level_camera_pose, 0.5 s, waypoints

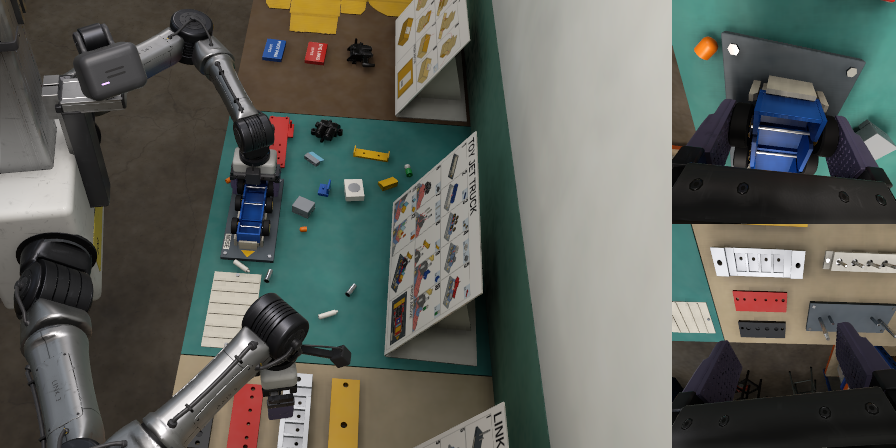R -39 1119 577, 0 100 0, 17 0 -99, 94. L -120 1350 1205, 0 100 0, 100 0 -5, 85. Base. Camera 2194, 4 78 63, 100 -5 0
R490780394500600500517500401094 L470837551500600500600500495085 B500500500

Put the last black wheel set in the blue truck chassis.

L470840551500600499600500495074
